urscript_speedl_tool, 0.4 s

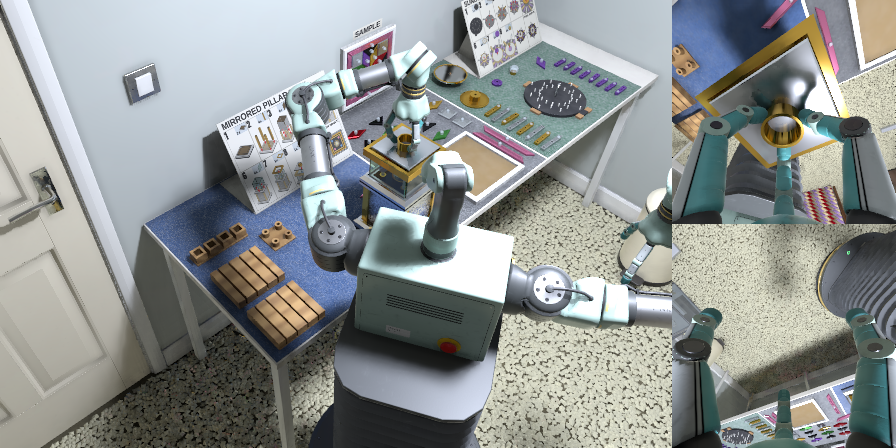R 715 1074 896, 0 100 0, -95 0 30, 142, tips 0 -82 147, 71 41 147, -71 41 147. L 194 1026 1266, -1 100 0, 70 1 71, 41, tips 0 27 146, 26 -15 146, -25 -15 146. Base. Camera 1329, 0 73 68, 100 -1 0

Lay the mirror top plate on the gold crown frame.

speedl(in_tool([0.000, 0.000, 0.000, 0.00, 0.00, 0.00]), a=5) # right
rq_move(0) # right
set_thumb([0.000, 0.000, 0.000]) # right
set_index([0.000, 0.000, 0.000]) # right
set_middle([0.000, 0.000, 0.000]) # right
speedl(in_tool([0.001, -0.001, 0.021, 0.00, 0.00, 0.00]), a=5) # left
rq_move(207) # left
set_thumb([0.000, 0.000, 0.000]) # left
set_index([0.000, 0.000, 0.000]) # left
set_middle([0.000, 0.000, 0.000]) # left
set_base([0.000, 0.000, 0.000])
